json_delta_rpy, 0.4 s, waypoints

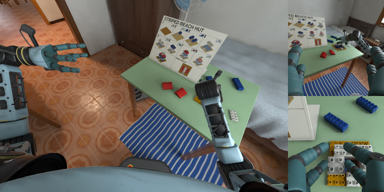R 537 -291 808, 62 -44 -64, -58 -81 0, 24, tips 19 -20 131, 19 20 131, -19 22 132, -19 -22 131. L 431 281 1030, 29 -95 -13, -93 -31 21, 112, tips 19 66 131, 19 -66 131, -19 -66 131, -19 66 131. Base. Camera 124 10 1261, 58 7 -81, 12 -99 0

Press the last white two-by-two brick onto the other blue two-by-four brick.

{"right": {"position": {"x": -7.4, "y": -7.7, "z": -17.9}, "rotation": {"roll": -0.2, "pitch": 0.3, "yaw": -0.8}, "thumb": {"thumb_x": 0.0, "thumb_y": -0.2, "thumb_z": 0.3}, "index": {"index_x": 0.0, "index_y": -0.3, "index_z": 0.5}, "middle": {"middle_x": 0.0, "middle_y": -8.5, "middle_z": -2.5}, "ring": {"ring_x": 0.0, "ring_y": 9.0, "ring_z": -2.0}}, "left": {"position": {"x": 0.0, "y": 0.2, "z": -0.1}, "rotation": {"roll": 0.1, "pitch": 0.0, "yaw": 0.0}}, "base": {"forward": -0.1, "left": 0.0, "turn_left": 0.0}}
